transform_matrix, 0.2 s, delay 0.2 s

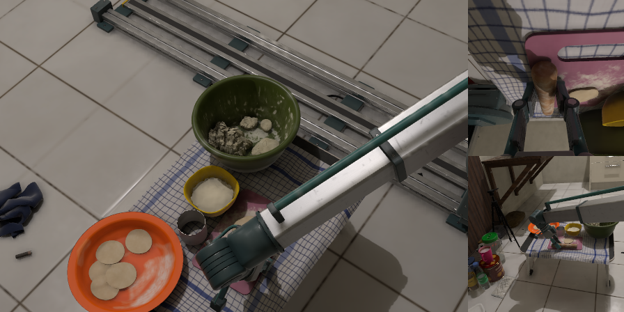R 430 641 306, 4 -50 -87, 100 8 0, 28. Camera 106 1044 1448, 38 -42 -82, -79 -61 -6
matrix: -0.072 0.997 0.036 0.430 0.863 0.081 -0.499 0.641 -0.500 -0.005 -0.866 0.306; gripper: 0.028

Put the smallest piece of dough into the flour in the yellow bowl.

matrix: -0.073 0.997 0.036 0.430 0.863 0.081 -0.499 0.641 -0.500 -0.005 -0.866 0.306; gripper: 0.046
